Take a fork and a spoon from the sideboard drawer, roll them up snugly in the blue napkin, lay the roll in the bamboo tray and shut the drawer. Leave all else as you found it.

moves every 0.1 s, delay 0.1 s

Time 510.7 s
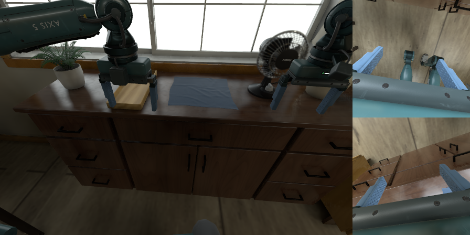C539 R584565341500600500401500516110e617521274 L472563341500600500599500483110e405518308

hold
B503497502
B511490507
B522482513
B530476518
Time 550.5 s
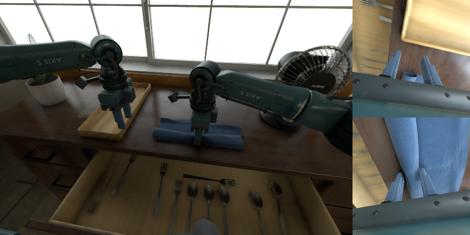C539 R518593342500600500516500599033e582545302 L461582348500600500516500599042e398527306

R537493517 L538508521
R545502520 L545510524
R545504520 L546510525
R544504520 L545510525
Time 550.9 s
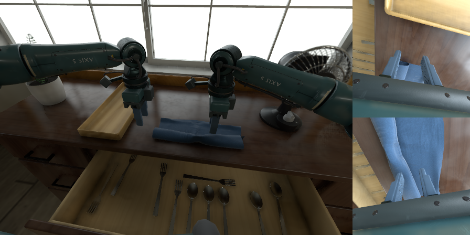C539 R533587348500600500516500599033e589543299 L475586356500600500516500599042e412527315

R542504519 L542509523
R527502512 L527505514
hold
hold
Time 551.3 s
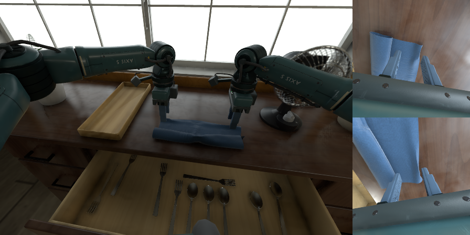C539 R549589355500600499516501599043e594543296 L492589364500600500516501599042e430530321

R499500500
R500502501 L500502501
R500512503 L500512504
R500522505 L501522507
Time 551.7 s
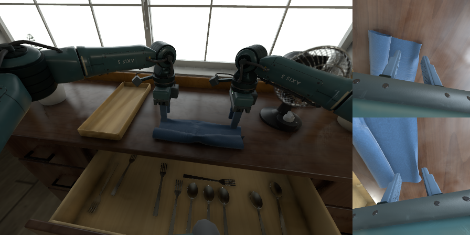C539 R549589356500600500516500599043e594543296 L492589365500600500516500599042e430530322

R500523504 L501522506e505508502
R500516501500500500491 L500516502500500500492e502505501
R500508498 L500508499e500501500
R500505497500500500483 L499505498500500500484e499500500
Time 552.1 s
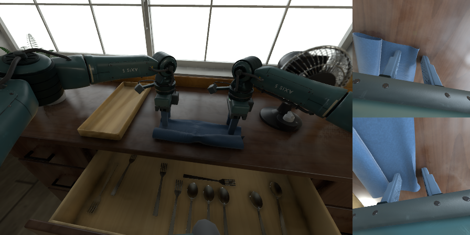C539 R549597357500600500516500599042e593547297 L493597367500600500516500599041e432533322

R500505497 L499505498e497503500
R500505497500500500475 L499505498500499500492e497503500
R500505496 L499505497
R500505497500500500471 L499505497500500500491
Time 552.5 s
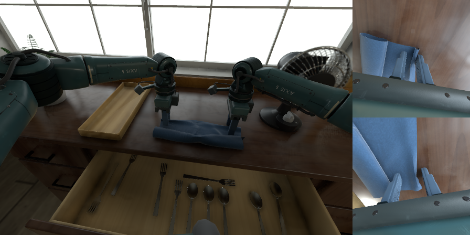C539 R549597356500600500516500599038e594547296 L493597366500600500516500599017e431533323

R500505498 L499505496
R500505498500500500490 L499505498
R500505497500500500494 L499505497500500501495
R500505497 L499505496
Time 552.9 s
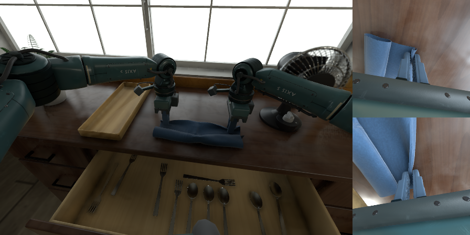C539 R549597355500600500516500599009e595547296 L492597365501600500516500599007e430533322

hold
hold
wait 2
R501505499500500499490
hold
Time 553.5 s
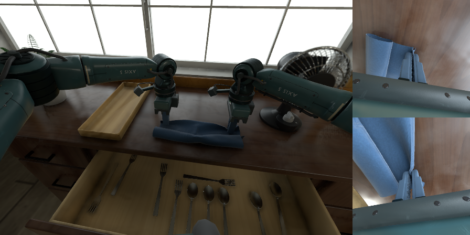C539 R549597354500600500516500599006e596547296 L492597364500600501516500599002e430533322

hold
R501505500499500500500
hold
hold
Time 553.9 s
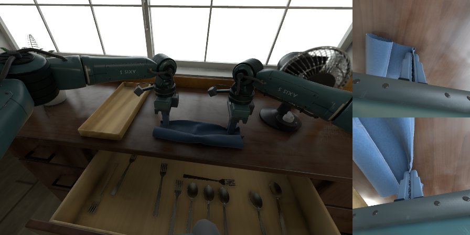C539 R549597354500600500516500599002e596547296 L492597364500600501516499599002e430533322

R500493495 L498493494
R499481489 L497481488
R497472480 L497472480
R496475473 L496475472
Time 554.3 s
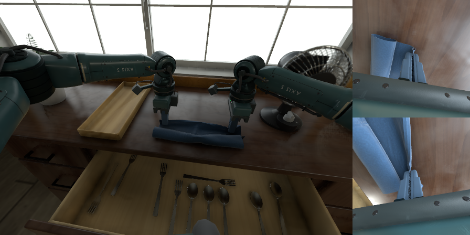C539 R548595352500600500516500599002e597545294 L492595362500600500516500599002e428531321

R495486471 L495486469
R495497470 L495497469
R496507472 L496507471
R496512477499500500516 L497513475499500499516
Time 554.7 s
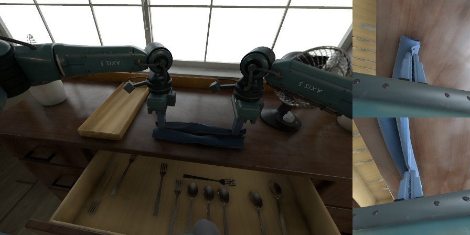C539 R546587340500600500516500599002e603543291 L490587349500600500516500599002e420527318

R497510487 L498510485
R499504495 L499504495500500500500
hold
R500501498 L500501499
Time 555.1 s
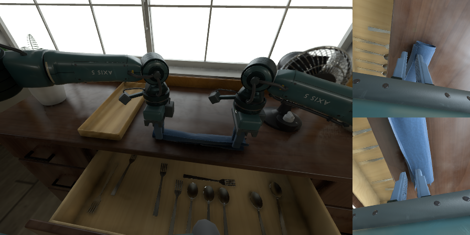C539 R545590333500600500516500599018e605545289 L489591342500600500516500599018e417528317

R498505488 L498505489e497497498
R496509476 L496509478
R496510469 L496506475
R496508466 L497499480
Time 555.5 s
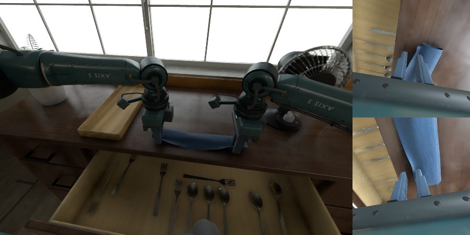C539 R544592328500600500516500599018e607546288 L488592337500600500516500599018e415527316

R495506460 L500487490
R494504455500500500482 L506478500499500500540
R493503461502500500500 L521481508500500500540
R492504470505500499500 L536490513500500500539
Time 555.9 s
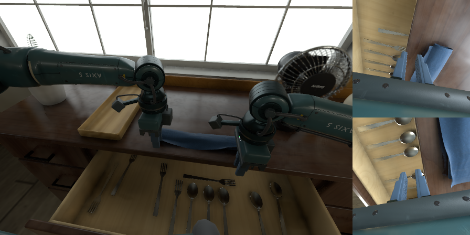C539 R542595311500600500516500599017e612548283 L488588332500600500516500599023e414525316

R491506476506500499500 L545498515
R490507477505500499500 L547501515
R489507478505500499500 L547502515
R490506480505500500500e492502506 L543502514
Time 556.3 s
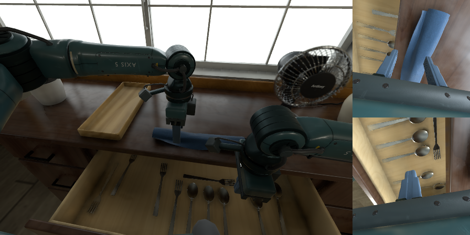C539 R539597299502600508516491598000e612550283 L506585338500600500516500599059e432525321

R494504488504500500500e496499504 L527502509
R498501496 L510501503
hold
hold
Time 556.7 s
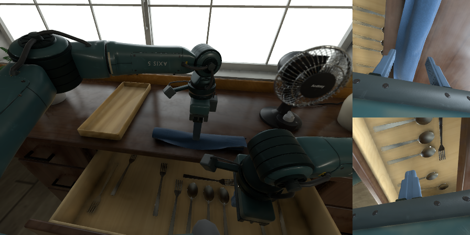C539 R536599294502599514516486598000e610550285 L518586341500600499516501599062e445526322

L500515500e500504501
L499529499e501509502
L499529498e501510502
L500519499e501510502
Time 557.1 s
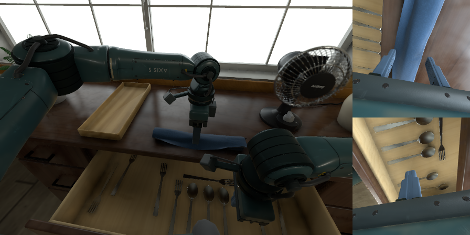C539 R536599294502599514516486598000e610550285 L518592341500600500516500599062e445528323

L500510500
hold
L500501500500500500460
L500501500500500501460
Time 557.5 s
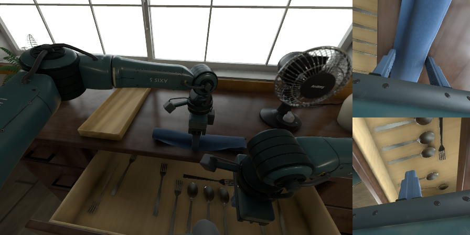C539 R536599294502599514516486598000e610550285 L518597341500600500516500599062e445530323

L500501500500500500460
L500501500500500500490
L499501500500500500490
L500501500501500500490
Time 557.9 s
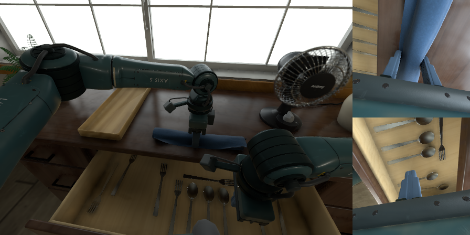C539 R536599294502599514516486598000e610550285 L518597341500600499516500599042e445530323

L500501500501500500490
L500501500500500500490
L499501500500500500490
L499501500500500500490
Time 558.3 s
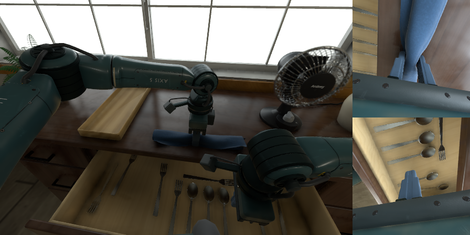C539 R536599294502599514516486598000e610550285 L518597341500600500516500599023e445530323

L500501501500500500490
L500501501500500500493
L500501500500500500493
L500501500500500500493
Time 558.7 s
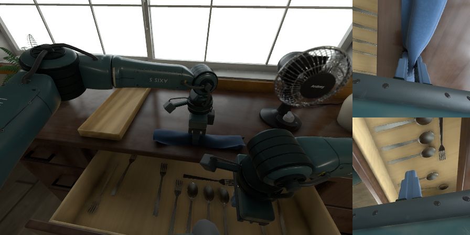C539 R536599294502599514516486598000e610550285 L518597341500600500516500599013e445530323

hold
hold
L497488502500499500500
L492475505500497500500
L483471510500490500500
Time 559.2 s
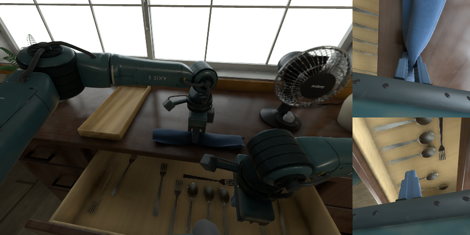C539 R536599294502599514516486598000e610550285 L517596341500600500515500599013e444530323

L475475515500484500500
L470478518500482500500
L469480519500482500500
L468482520500481500500
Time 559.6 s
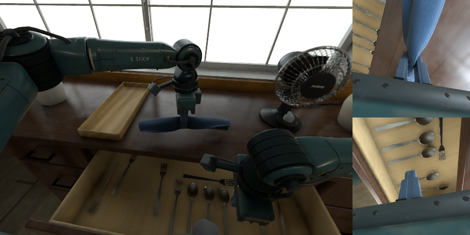C539 R536599294502599514516486598000e610550285 L506583348500600500492500600013e436525321

L467485520500481500500
L466489521500481500500
L466494521500481501500
L465498522500482501500
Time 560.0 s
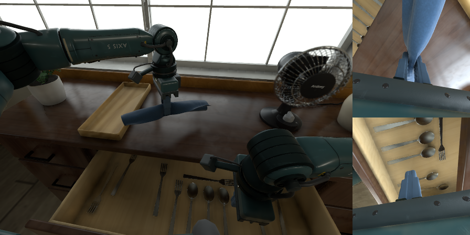C539 R536599294502599514516486598000e610550285 L491578357501600500464500593013e427522319

L465500522500482500500e484500495
L464501522500481500500e485498494
L464500522500481500500e486502495
L465500522500481500500e489504497
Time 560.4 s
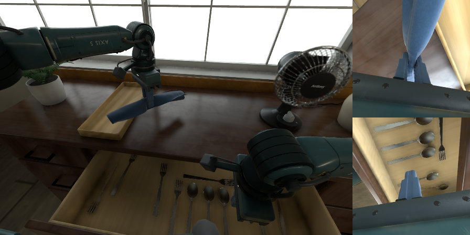C539 R536599294502599514516486598000e610550285 L476578367500600500440500580013e420522317

L464501522500482500500e490504497
L464501522501482501500e493502498
L464500522501481501500e495502498
L465500522500481500500e498503500
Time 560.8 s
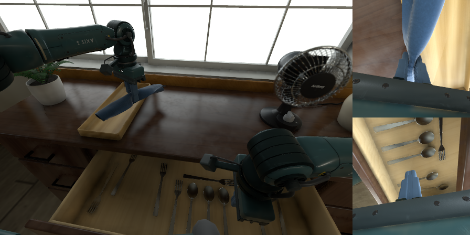C539 R536599294502599514516486598000e610550285 L461578377500600500420500560013e416524316

L464500522500482500500
L464501522501482500500
L465501522501481500500
L465500523500481501500
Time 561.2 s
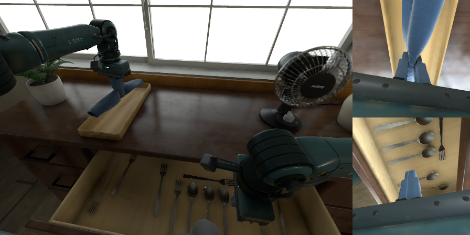C539 R536599294502599514516486598000e610550285 L445579386501600500407501535013e416526316

L467500521500483501500
L479500512500490501500
L493500504501496500500
L500500501
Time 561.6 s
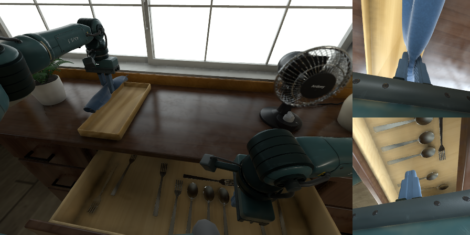C539 R536599294502599514516486598000e610550285 L434579393500600500401500516013e422528319

hold
hold
hold
hold
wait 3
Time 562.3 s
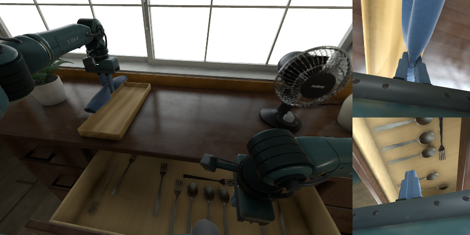C539 R536599294502599514516486598000e610550285 L434579393500600500401500516013e421528319

L507513499
L514527498
L517532497
L517528497
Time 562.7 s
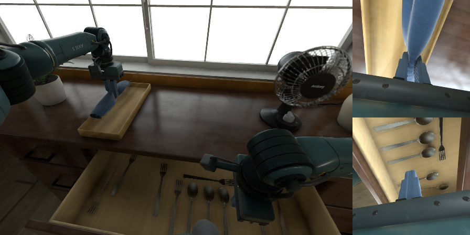C539 R536599294502599514516486598000e610550285 L438586393500600500401500516013e421531319

L517523497500500500500
L516518497
L511509498
hold
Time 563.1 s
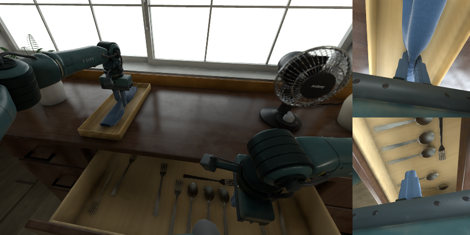C539 R536599294502599514516486598000e610550285 L444595391500600500401500516013e421535320

hold
hold
L500501500500500500521
hold
hold
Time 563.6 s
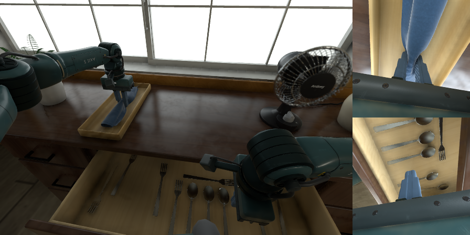C539 R536599294502599514516486598000e610550285 L445595391500600500401500516020e421535320

hold
L499490500
L499473500
L500461495500500500540
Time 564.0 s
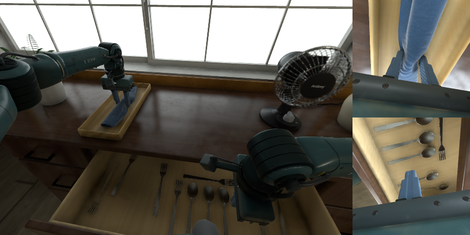C539 R536599294502599514516486598000e610550285 L445594391500600500401500516034e421534320

L499460488500500500540
L497463480500500500540
L496467474500500500535e474479484
L496469471e474480482
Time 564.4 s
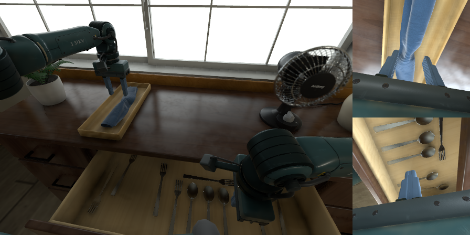C539 R536599294502599514516486598000e610550285 L444578387500600501401500516053e416526316

L495470470
L496477476
L498489488
hold
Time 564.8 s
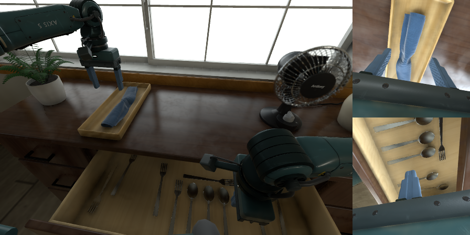C539 R536599294502599514516486598000e610550285 L443565375500600501401499516079e405519309

hold
hold
B495500500
B484500500
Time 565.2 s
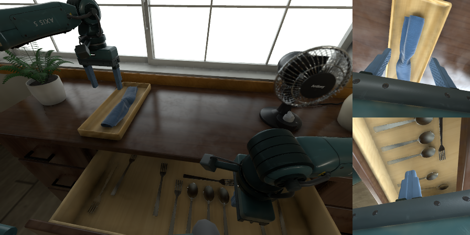C539 R536599294502599514516486598000e610550285 L442565374500600501401500516079e405519309

B469500500
B455500500
B447500500
B446500500
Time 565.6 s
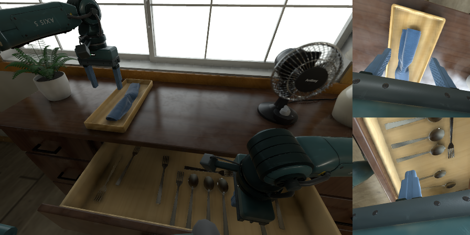C539 R536599294502599514516486598000e609550282 L442565374500600500401500516079e405519306

B451500500
B462500500
B477500500
L500501502499500500500
